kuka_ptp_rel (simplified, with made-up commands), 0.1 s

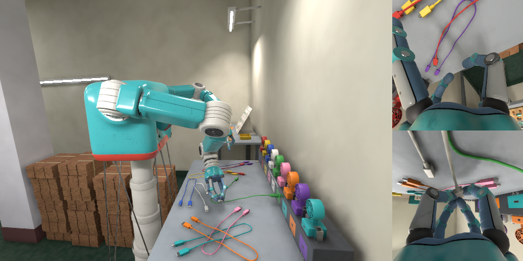R joints 79 16 -109 97 71 -99 132, 355 -171 50, 17 -66 -73, 84 -30 46, 0, tips 0 -10 118, 19 0 123, 0 3 115, -6 0 116. L joints 78 67 -96 108 87 -63 64, 426 306 120, 0 0 -100, -99 -14 0, 26, tips 0 20 111, 96 0 108, 0 -20 111, -96 0 109. Torso joints 518. Base. Camera 318 -886 465, -6 98 -19, 100 5 -5

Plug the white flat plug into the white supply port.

R: PTP_REL {A1 -0.83, A2 -0.73, A3 -0.51, A4 -1.39, A5 -0.61, A6 0.26, A7 -0.12}
R: GRIP(0.0)
